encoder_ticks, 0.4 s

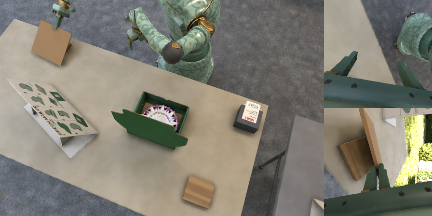R joints 85 45 -51 71 99 -58 -94, 784 -297 874, 70 44 -57, 48 30 82, 6. L joints 137 27 -99 122 139 -96 33, 429 69 906, 4 -1 -100, -100 -5 -4, 92. Torso joints 143. Base. Camera 802 940 2140, -21 -35 -91, -87 50 1
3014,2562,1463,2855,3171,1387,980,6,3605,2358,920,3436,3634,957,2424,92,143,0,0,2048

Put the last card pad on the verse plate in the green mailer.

2973,2525,1537,2826,3142,1347,967,0,3595,2355,908,3425,3628,967,2408,92,163,0,0,2048
